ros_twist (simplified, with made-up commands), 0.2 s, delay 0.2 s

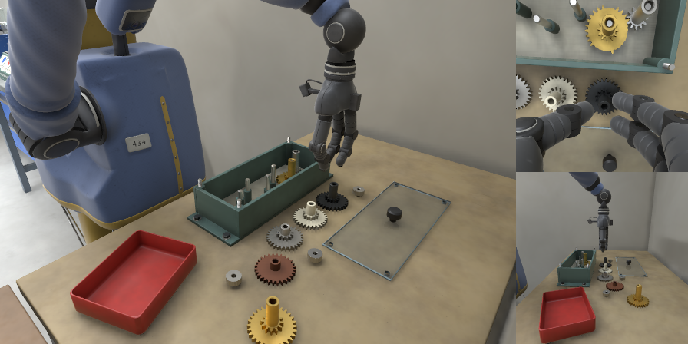R 650 129 932, 0 -1 -100, 0 100 -1, 20, tips 0 -21 177, 15 21 178, -15 21 178. Base. Camera 1000 -501 1283, -58 65 -48, 74 67 0

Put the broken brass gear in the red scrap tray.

twist: {linear: {x: -0.190, y: -0.004, z: -0.034}, angular: {x: 0.00, y: 0.00, z: 0.00}}
gripper: {position: 0.020}
thumb: {thumb_x: 0.000, thumb_y: 0.000, thumb_z: 0.000}
index: {index_x: 0.000, index_y: 0.000, index_z: 0.000}
middle: {middle_x: 0.000, middle_y: 0.000, middle_z: 0.000}
cmd_vel: {linear: {x: 0.000, y: 0.000}, angular: {z: 0.00}}
